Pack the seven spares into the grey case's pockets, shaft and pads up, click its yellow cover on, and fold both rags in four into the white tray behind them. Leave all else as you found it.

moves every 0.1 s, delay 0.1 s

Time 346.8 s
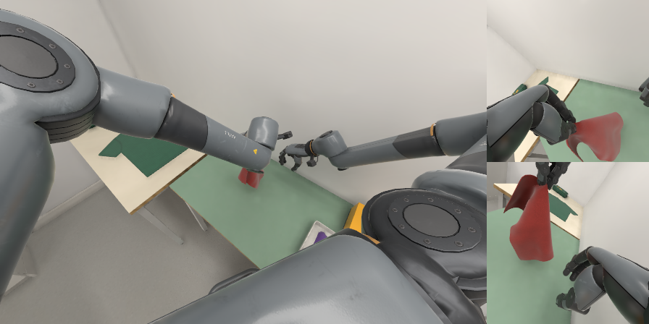C551 R548644362495600494431501572041t517518624i526576625m506576625r487540567e609536297 L505616352501600499543499410000t518463623i524450625m506458622r486457556e450519289

R460500502492500508500 L484497491500502500500e486489495
R460501502492500509500 L485497491500502500500e485490495
R463501502492500509500 L485496491500502500500e485490495
R464502500491500510500 L484497491500503500500e485491495
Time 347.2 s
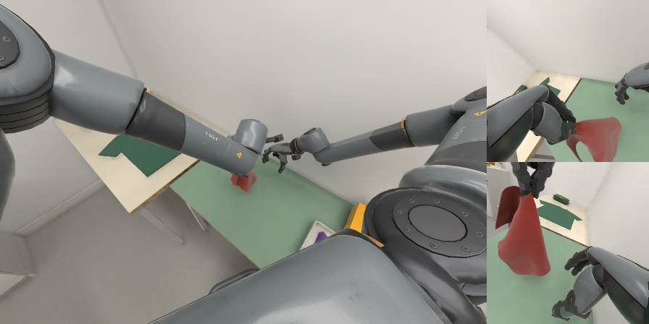C551 R531644362483597481431501572068t517505624i527589625m506589625r487540567e604538306 L498615348501600500540499408000t518463623i524450625m506458622r486457556e445514286

R468503499491500510500 L484497490
R472505499490500510500 L484497490499502500500
R475506499490500511500 L484496491499502500500
R477506498491501511500 L485497491500502500500
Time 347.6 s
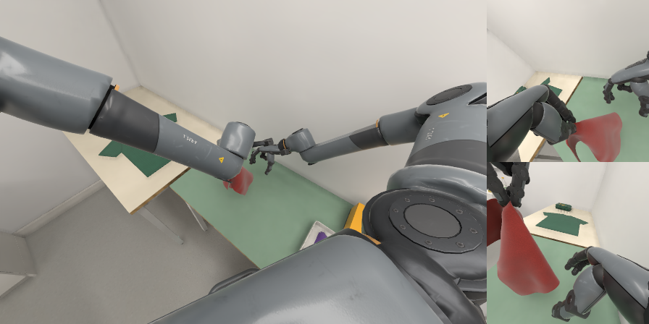C551 R517646362469589467430502572068t517504624i527589625m506589625r487540567e598544314 L491613344501600499537499407000t518463623i524450625m506458622r486457556e438510284

R479507497491501510500 L485497491500502500500
R480508497491500510500 L484496491500502500500e488492492
R481508498491500510500 L484496491500502500500
R481508498491500510500 L485497491499503500500
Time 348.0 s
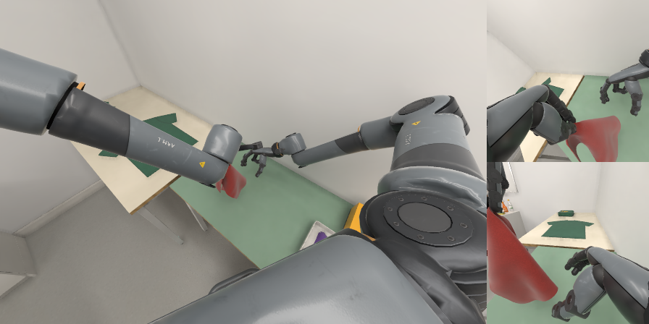C551 R507649360456578455430502572068t517504624i527589625m506589625r487540567e593552318 L485612340501600500534499406000t518463623i524450625m506458622r486457556e431507281

R482507497491501510500 L484497491
R484507497492501509500 L484497491500502500500
R487505498494500507500 L485497491500502500500
R491504498496500505500 L487497492500502500500
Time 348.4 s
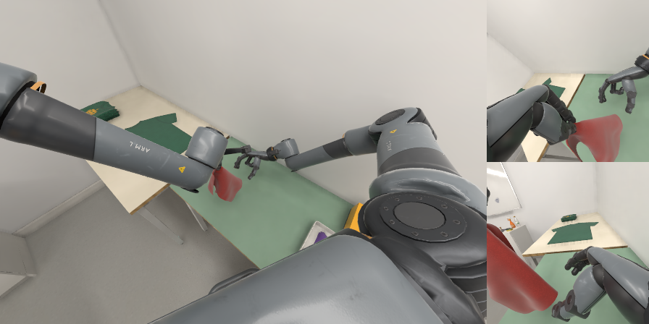C551 R500651359446564446430501572068t517504624i527589625m506589625r487540567e588560321 L478611336501600499530499405000t518463623i524450625m506458622r486457556e425504277

R495502499 L493498495e496495495
Le501497498
R501500500500500500500
hold
